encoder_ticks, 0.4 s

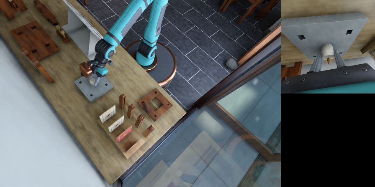R joints -31 -8 123 1 29 -1, 581 321 60, 49 31 -81, -53 85 0, 36. Camera 561 812 919, -25 -35 -90, -93 34 12
1690,1958,3447,2059,2380,2033,36

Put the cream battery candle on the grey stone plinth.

1690,1962,3454,2059,2369,2033,0
